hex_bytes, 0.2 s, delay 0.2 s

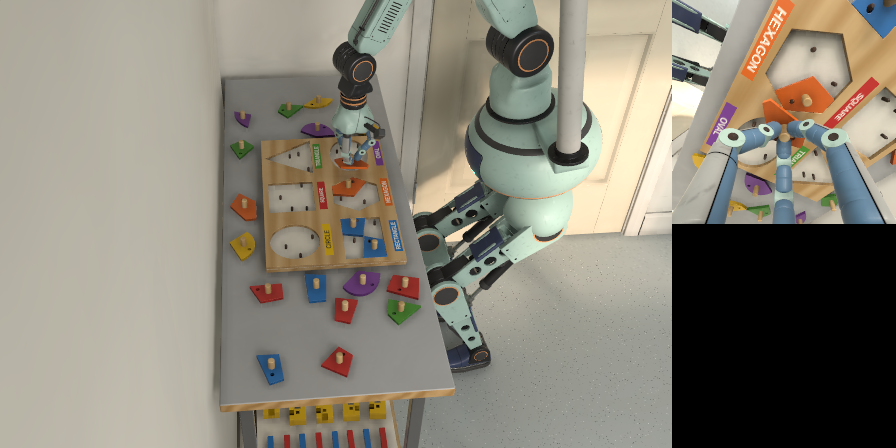R 49 1123 1474, 0 100 2, -98 0 -18, 9, tips 0 -12 146, 11 6 146, -11 6 146. Base. Camera 1952, 1 67 74, 100 -1 0

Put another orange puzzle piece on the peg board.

96681986B7FF7F69A2FFF800800800800800800800800800800800800
